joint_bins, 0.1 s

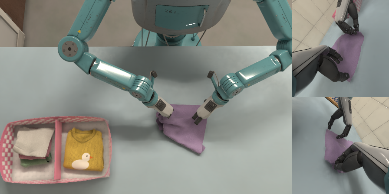R joints 76 37 -85 104 59 -49 18, 506 -62 811, -1 1 -100, 60 80 0, 0, tips 15 35 126, 21 49 125, 6 48 126. L joints 67 40 -74 108 49 -58 29, 510 97 809, -3 0 -100, -77 64 2, 48, tips 15 -16 124, 22 -79 126, 4 -78 126. Torso joints 244. Base. Camera 741 -132 2042, -23 0 -97, -1 100 0

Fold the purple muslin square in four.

128 127 128 128 127 127 131 0 128 128 128 128 128 128 128 128 128 128 129 128 129 127 128 129 127 128 128 128 128 128 128 128 128 128 128 128 128 128
